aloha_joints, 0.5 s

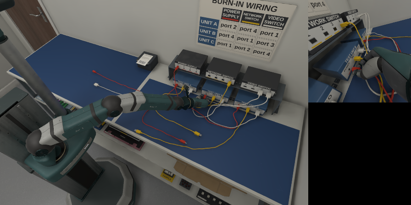R joints -54 75 49 -4 76, 541 712 892, -10 85 -52, 99 4 -13, 1, tips 17 36 125, 16 59 126, 7 45 62. Torso joints 632. Base. Camera 733 -37 1819, -38 49 -78, 86 51 -10
[-0.934, 1.303, 0.858, -0.076, 1.327, 0.01, 0.017, 0.036, 0.125, 0.016, 0.059, 0.126, 0.007, 0.045, 0.062, 0.632, 0.000, 0.000, 0.000]

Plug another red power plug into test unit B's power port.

[-0.937, 1.314, 0.846, -0.086, 1.313, 0.00, 0.017, 0.044, 0.122, 0.017, 0.049, 0.123, 0.007, 0.045, 0.062, 0.632, 0.000, 0.000, 0.000]
